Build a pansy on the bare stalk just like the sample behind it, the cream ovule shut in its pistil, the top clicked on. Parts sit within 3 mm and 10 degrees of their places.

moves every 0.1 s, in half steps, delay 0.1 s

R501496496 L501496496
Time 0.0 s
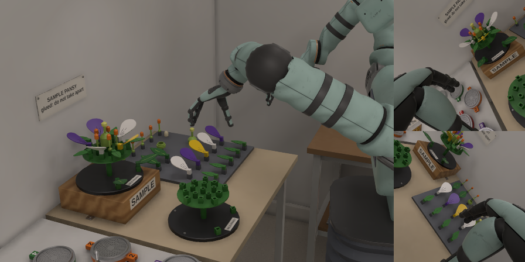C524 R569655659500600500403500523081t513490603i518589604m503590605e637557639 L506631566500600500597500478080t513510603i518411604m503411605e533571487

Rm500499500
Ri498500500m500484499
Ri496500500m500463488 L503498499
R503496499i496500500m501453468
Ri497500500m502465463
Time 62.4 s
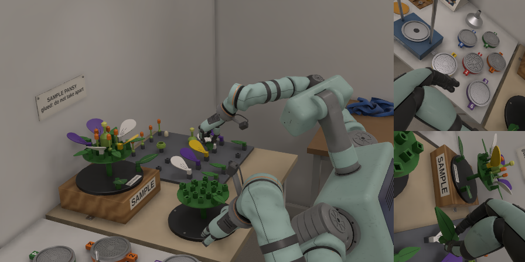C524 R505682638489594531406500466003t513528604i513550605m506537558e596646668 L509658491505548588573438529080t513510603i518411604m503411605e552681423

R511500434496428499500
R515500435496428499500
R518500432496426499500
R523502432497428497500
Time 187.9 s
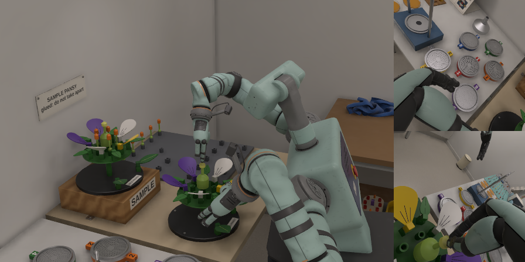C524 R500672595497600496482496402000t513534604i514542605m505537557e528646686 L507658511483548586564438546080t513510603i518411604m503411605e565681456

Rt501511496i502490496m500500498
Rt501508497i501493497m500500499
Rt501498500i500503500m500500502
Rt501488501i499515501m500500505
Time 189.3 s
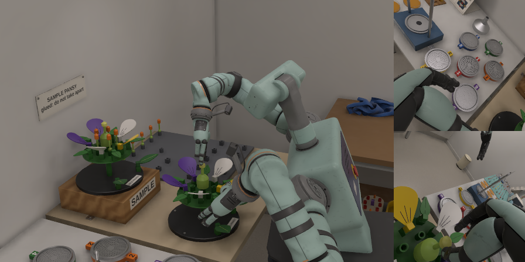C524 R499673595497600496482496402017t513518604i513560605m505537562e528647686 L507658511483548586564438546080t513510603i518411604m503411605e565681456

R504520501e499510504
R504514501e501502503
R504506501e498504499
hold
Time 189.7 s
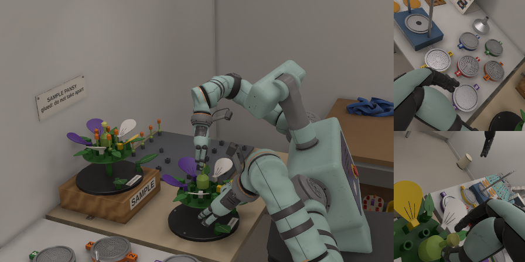C524 R500677595497600496482496402017t513518604i513560605m505537562e528648687 L507658511483548586564438546080t513510603i518411604m503411605e565681456

hold
hold
Rt500505500i500495500
hold
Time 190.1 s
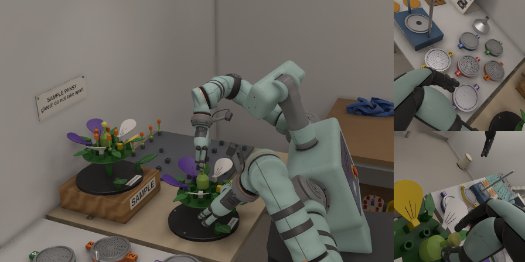C524 R500678595497600496482496402016t513519604i513559605m505537562e528648687 L507658511483548586564438546080t513510603i518411604m503411605e565681456

Rt500505500i500495500
Rt500504500i500495500
Rt500503500i500495500
Rt500503500i500495500
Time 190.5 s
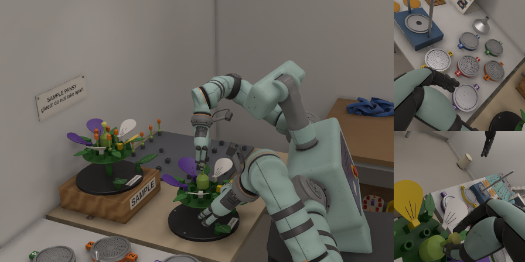C524 R500678595497600496482496402008t513525604i513553606m505537562e528648687 L507658511483548586564438546080t513510603i518411604m503411605e565681456

Rt499500500i500499500
Rt500504499i501496499m500500499
R501496503m500500497
R501494503t501505499i501495499
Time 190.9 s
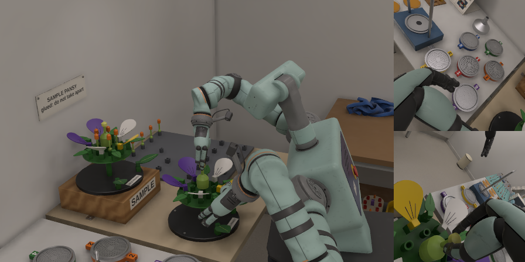C524 R499678595497600496482496402007t513525604i513552606m505537561e528648687 L507658511483548586564438546080t513510603i518411604m503411605e565681456

R502492501m500500497
R504490501
R504492501t500505499
hold
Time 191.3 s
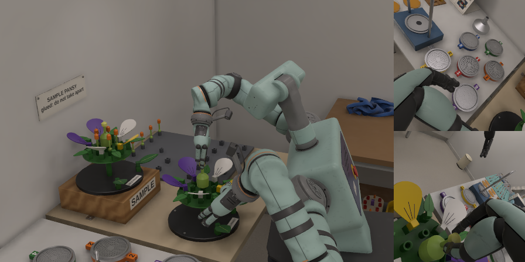C524 R500676595497600496482496402006t513525604i514551606m506537558e528648687 L507658511483548586564438546080t513510603i518411604m503411605e565681456

hold
R502500501
R504502501
R504502501
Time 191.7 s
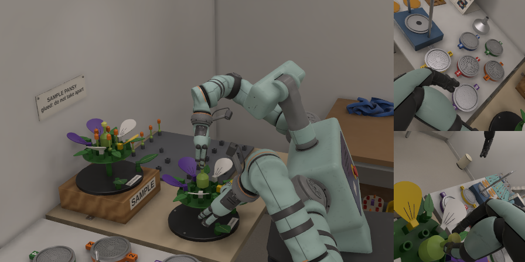C524 R500677595497600496482496402006t513525604i514552606m506537558e528648687 L507658511483548586564438546080t513510603i518411604m503411605e565681456

R504502501
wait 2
R502498501
hold
Rt501503499i500496499m500500499
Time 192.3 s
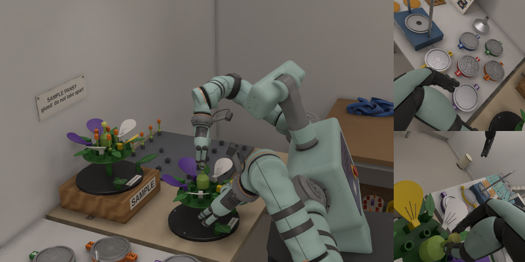C524 R500678595497600496482496402007t513525604i513552606m506537558e528648687 L507658511483548586564438546080t513510603i518411604m503411605e565681456

Rt500501500i500499500m500500499
Rt500499500i500501500m500500501
Rt500499500i500501500m500500501
Rt500498500i500502500
Rt500497500i500503500
Rt500495500i500507500
Rm500500502
Rt500498500m500499503
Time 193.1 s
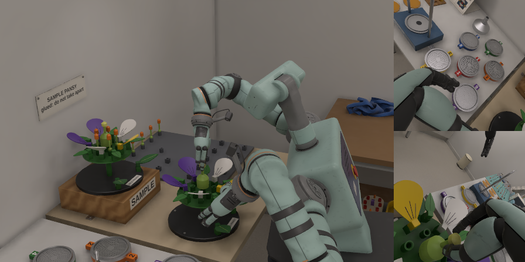C524 R500678595497600496482496402015t513520605i513558606m506537559e528648687 L507658511483548586564438546080t513510603i518411604m503411605e565681456

Ri499501499m500500503
hold
hold
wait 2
R504494501
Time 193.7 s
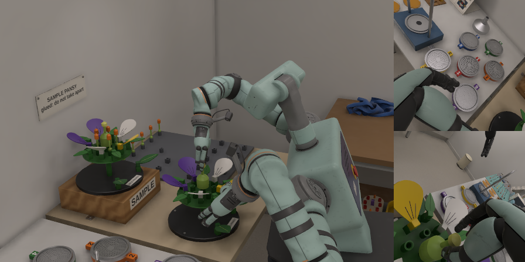C524 R500678595497600496482496402016t512519605i513559605m506537562e528648687 L507658511483548586564438546080t513510603i518411604m503411605e565681456

R504476501
R500458506500502500500m500500501
R487450531500510500500
R474450561500522500500
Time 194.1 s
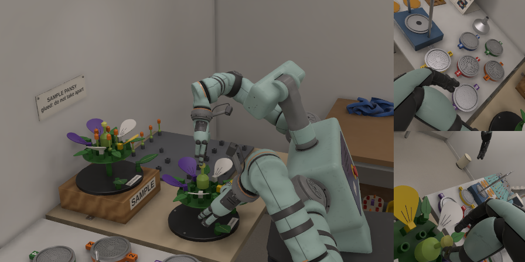C524 R498670598497600496479496402016t512519605i513559605m506537562e530645688 L507658511483548586564438546080t513510603i518411604m503411605e565681456

R466464583501530498500
R458480598501534498500
R453488602502536501500
R453492602502536501500
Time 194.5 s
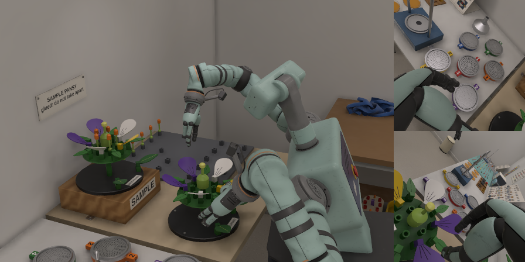C524 R489665618497600497455496411016t512519605i513559605m506537563e540644697 L507658511483548586564438546080t513510603i518411604m503411605e565681456

R454496603503536499500e538504531
R454498603503536499500e535502526
R455500601502536501500e530504522
R454504603500538500500
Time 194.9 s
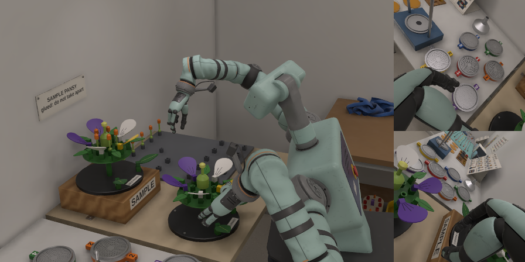C524 R478665641497600498432497426016t512519605i513559605m506537563e548645703 L507658511483548586564438546080t513510603i518411604m503411605e565681456

R453504602501538498500
R453508600503536499500
R453510600502536501500
R453512600502536501500
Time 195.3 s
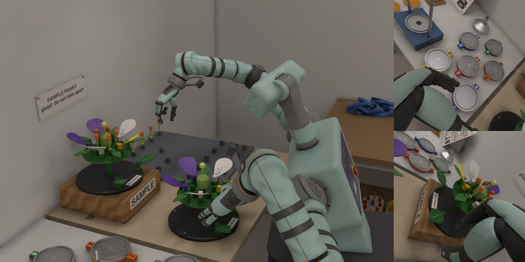C524 R467667664498600499414498448016t512519605i513559605m506537563e551647706 L507658511483548586564438546080t513510603i518411604m503411605e565681456

R455514601502536501500
R453518600502536501500
R454522598502536501500
R455526596503536499500
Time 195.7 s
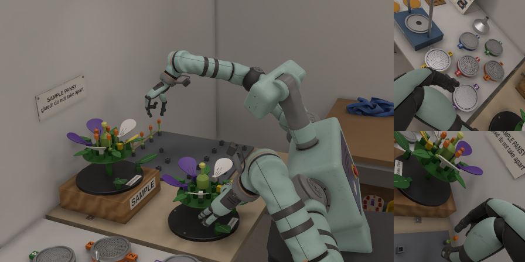C524 R457672686499600499403499474016t512519605i513559605m506537563e548650705 L507658511483548586564438546080t513510603i518411604m503411605e565681456

R455530596503536499500e468510484
R455536594502536501500e464512481
R457544591502534501500
R459552585502530501500
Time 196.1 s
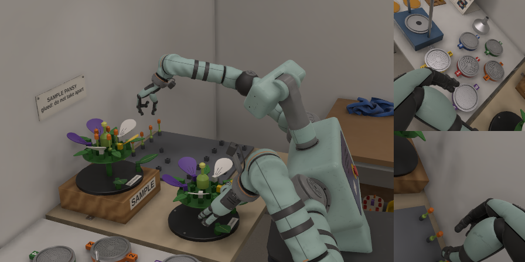C524 R447680708501600499400501501016t512519605i513559605m506537563e541653702 L507658511483548586564438546080t513510603i518411604m503411605e565681456

R463564572502526501500
R471574556502522501500
R483564534501514503500
R493548514501506503500
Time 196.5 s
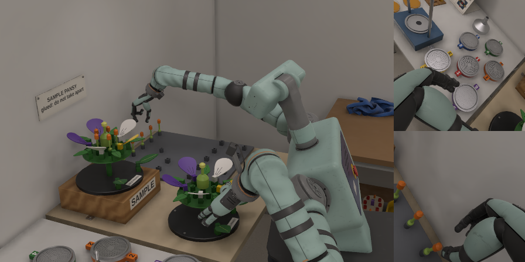C524 R441695721501600499401501517016t512519605i513559605m506537563e533661697 L506658511483548586564438546080t513510603i518411604m503411605e565681456

R499524502
R503506499
hold
hold
hold
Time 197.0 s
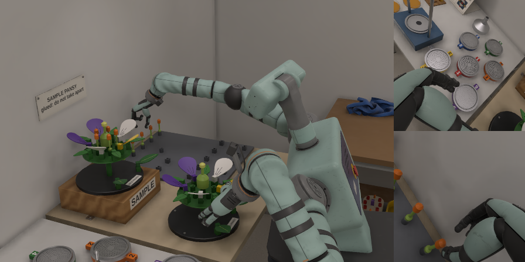C524 R440699721500600499401500517016t512519605i513559605m506537563e533662698 L507658511483548586564438546080t513510603i518411604m503411605e565681456

hold
R503496497
R504496495
hold
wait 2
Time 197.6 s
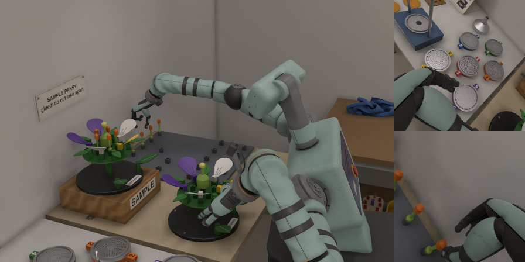C524 R440699721500600499401500517016t512519605i513559605m506537563e533662698 L507658511483548586564438546080t513510603i518411604m503411605e565681456

R503516499t500502500i500499500
R504532499502502501500t501507499i501495499m500500499
R504534499t500502500i500499500m499500500
R504526499t501506498i501495499m500500499
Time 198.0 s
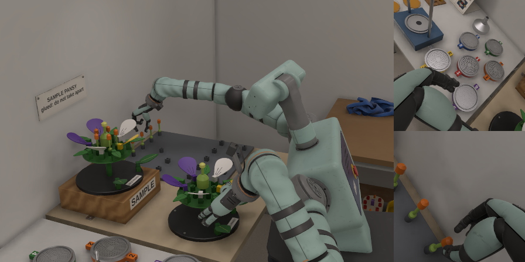C524 R440705721500600500402500518011t513523604i513557605m505537562e534665699 L507658511483548586564438546080t513510603i518411604m503411605e565681456

R504514499t500498500i500501501m500500501
hold
hold
hold
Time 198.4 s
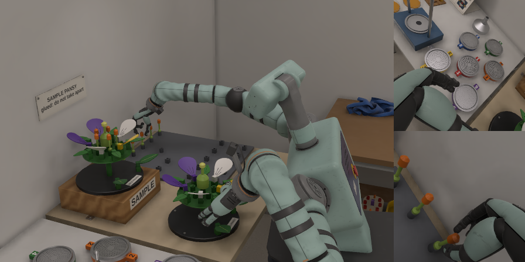C524 R440707721500600500402500518013t513522604i513558606m505537563e535666700 L507658511483548586564438546080t513510603i518411604m503411605e565681456

Rt500502501i500497500
Rt500504501i500494500
Rt500505500
Rt500506500i500494500m500500499
Rt499506500i500494500
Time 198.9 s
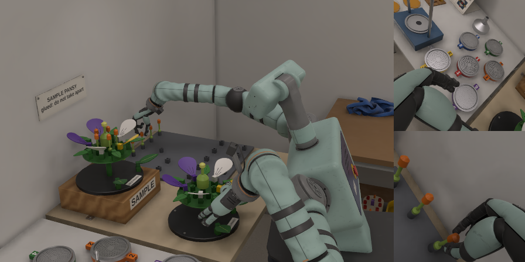C524 R440707721500600500402500518005t513527605i513551606m505537563e535666700 L507658511483548586564438546080t513510603i518411604m503411605e565681456

Rt500505500i501494500
Rt500503499i501496499
Rt501504498i501495498m500500498
R503496499m500500497
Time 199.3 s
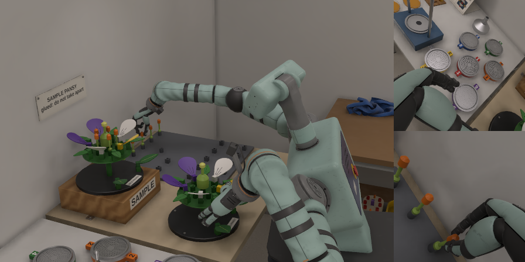C524 R440707721500600500402500518003t513527605i513550606m505537562e535666700 L507658511483548586564438546080t513510603i518411604m503411605e565681456

R503482499
R503466497m500500497
R504442495500498500500
R508422490500496500500e490466486
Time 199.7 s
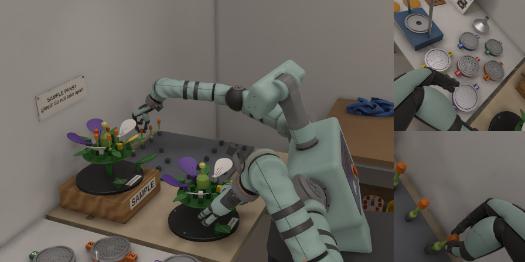C524 R440700721500600500402500517003t513527605i513550606m506537558e534663699 L507658511483548586564438546080t513510603i518411604m503411605e565681456

R515406471500490500500e501456492
R522400451500480500500e513456498
R531410432500472500500
R536424417500468500500
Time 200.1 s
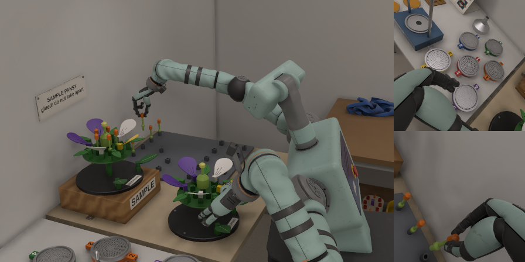C524 R444680711500600501400500503003t513527605i513550606m506537558e538653700 L507658511483548586564438546080t513510603i518411604m503411605e565681456

R542436409498464499500
R542444400498460499500
R544454397498458499500
R544462395498458499500
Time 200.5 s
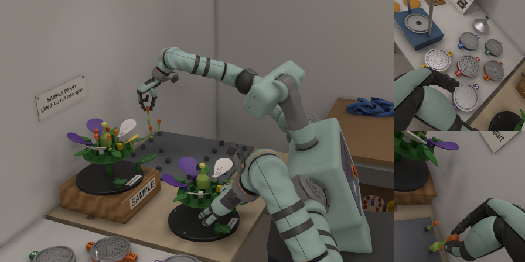C524 R454667686499600501404499471003t513527605i513550606m506537558e544648702 L507658511483548586564438546080t513510603i518411604m503411605e565681456

R545468393499456497500e508486496
R546472391499456497500
R546478389498456499500
R546482391498456499500
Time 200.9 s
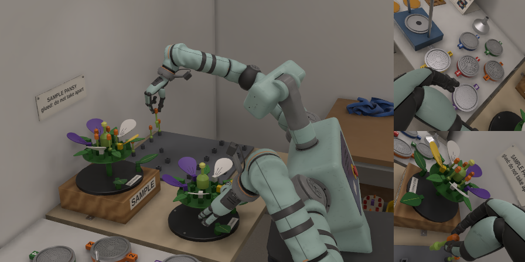C524 R463662665499600501417500445003t513527605i513550606m506537558e545645702 L507658511483548586564438546080t513510603i518411604m503411605e565681456

R546484391498454499500
R546488389498454499500
R546492389498456499500
R546496389499456497500e468496471
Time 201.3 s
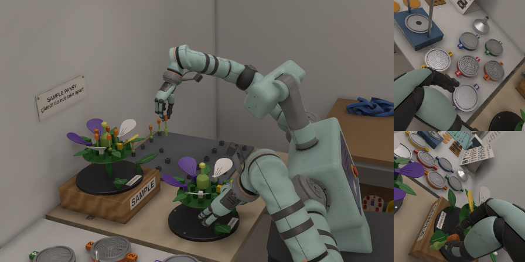C524 R472660641499600501440500420003t513527605i513550606m506537558e541644698 L507658511483548586564438546080t513510603i518411604m503411605e565681456

R546498389499456497500e464496466
R546502389498456499500e459502462
R546508389498454499500e454506456
R546510391496456499500e453506449
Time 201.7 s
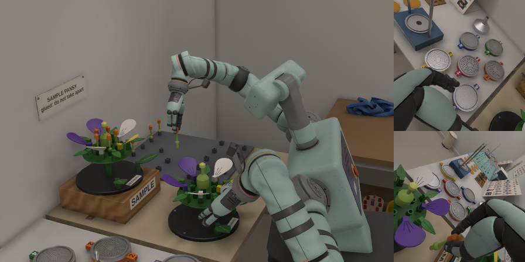C524 R482661616499600501471501404003t513527605i513550606m506537558e532643689 L507658511483548586564438546080t513510603i518411604m503411605e565681456

R545516393498458499500e451508446
R544528397498458499500
R541544411498462499500
R534560429498470499500
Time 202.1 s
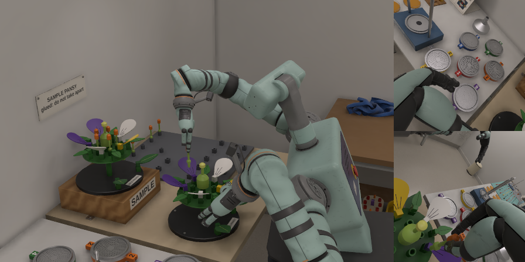C524 R491668593500600501502501400003t513527605i513550606m506537558e522646677 L507658511483548586564438546080t513510603i518411604m503411605e565681456

R519558460498484499500
R508548490
R504526501
R503506503
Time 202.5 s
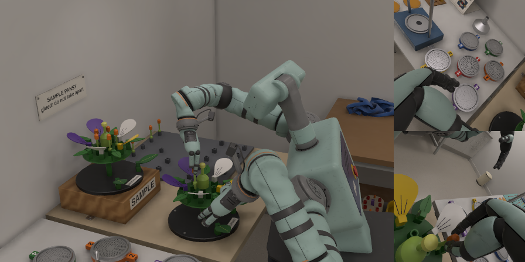C524 R494678588500600500509500400003t513527605i513550606m506537558e519653675 L506658511483548586564438546080t513510603i518411604m503411605e565681456

hold
hold
hold
hold
R501496504
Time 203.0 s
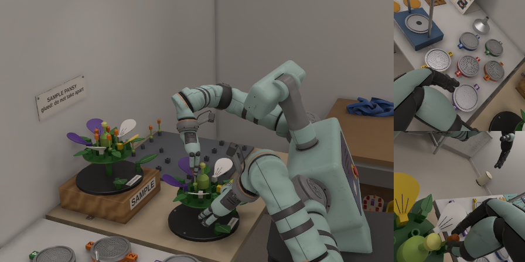C524 R494678588500600500509500400003t513527605i513550606m506537558e519653675 L507658511483548586564438546080t513510603i518411604m503411605e565681456

R501496504
hold
hold
R503506503499500502500
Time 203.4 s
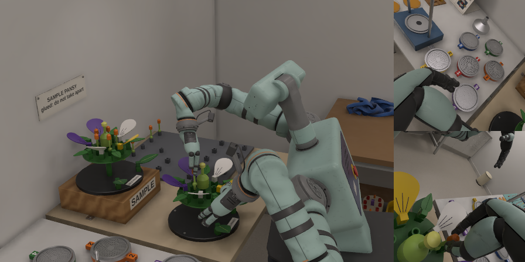C524 R493678588500600500509500400003t513527605i513550606m506537558e519653675 L507658511483548586564438546080t513510603i518411604m503411605e565681456

R505514504
R503518503
R504518501
R502516501
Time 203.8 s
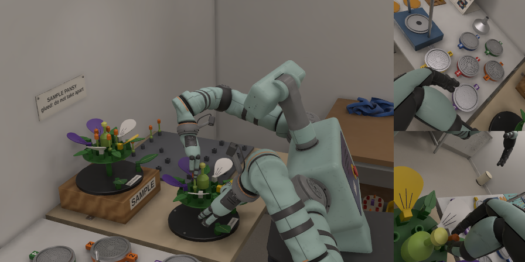C524 R494683589499600500509500400003t513527605i513550606m506537558e518656676 L507658511483548586564438546080t513510603i518411604m503411605e565681456

R502514501
R504508501
hold
hold
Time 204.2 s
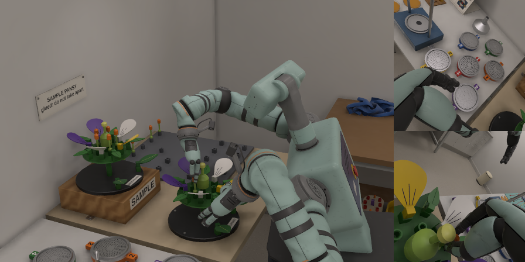C524 R494685589499600500509500400003t513527605i513550606m506537558e518657677 L507658511483548586564438546080t513510603i518411604m503411605e565681456

Rt501503499i500497499
Rt500501500i500499500
Rt500499500i500501500
Rt500499500i500501500
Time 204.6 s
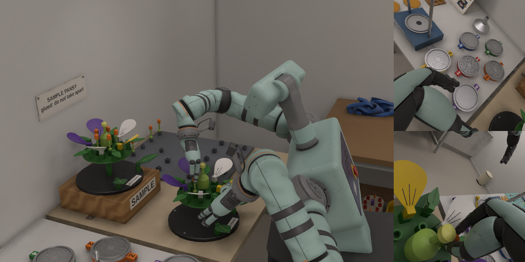C524 R494685589499600500509500400006t513526605i513551606m506537558e518657677 L507658511483548586564438546080t513510603i518411604m503411605e565681456

Rt500498500i500502500
Rt500497500i500503500
Rt500495500i500507500m500500501
Rm500500502
Rm500499503
Rm500499503
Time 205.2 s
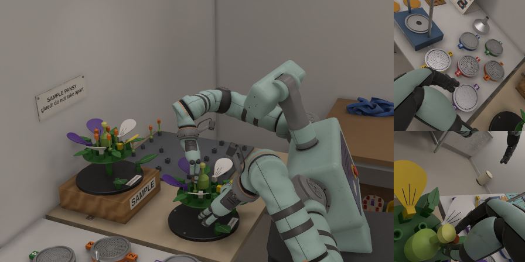C524 R494685589499600500509500400013t513521605i513557606m506537559e518657677 L507658511483548586564438546080t513510603i518411604m503411605e565681456

Rm500500502
Rm500500502
hold
Rm500500501
R502494501
R502478501
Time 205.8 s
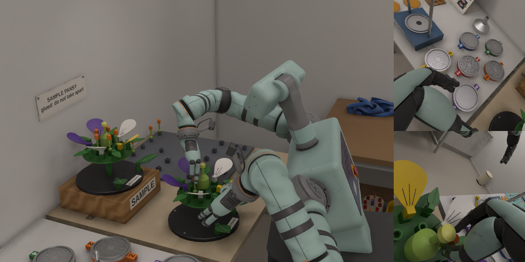C524 R493685589499600500509500400014t513521605i513558606m506536562e518657676 L507658511483548586564438546080t513510603i518411604m503411605e565681456

R500460506499502502500
R489450530499512502500
R473450558500524500500
R462462582500536500500e536478547
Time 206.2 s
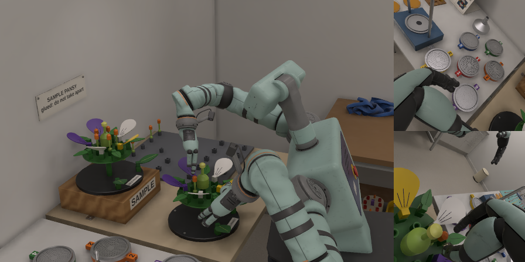C524 R490675595499600500499500400014t513521605i513558606m506536562e522652680 L507658511483547586564438546080t513510603i518411604m503411605e565681456

R453478596500542500500e542484554
R449486601500546500500
R451492601502546501500
R451496601502546501500
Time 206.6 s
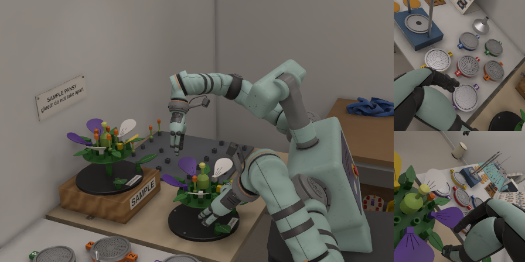C524 R479672617499600500466500406014t513521605i513558606m506536562e531649692 L507658511483548586564438546080t513510603i518411604m503411605e565681456

R449496601500546500500
R448498602500546500500
R450502603502546501500
R451504601502546501500
